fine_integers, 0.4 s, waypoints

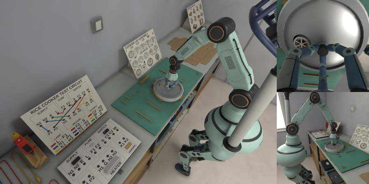R 427 -45 67, 1 4 -100, -93 36 0, 22, tips 0 -19 146, 16 9 146, -16 9 146. Base. Camera 98 824 967, 39 -55 -74, -79 -62 4
42687,-4501,6687,-17648,25644,363,2153,0,-1897,14582,1627,947,14577,-1605,920,14603,0,0,0

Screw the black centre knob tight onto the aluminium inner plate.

42687,-4501,6587,-12208,28722,491,657,0,-498,13884,27,-53,13677,98,-81,13603,0,12,0
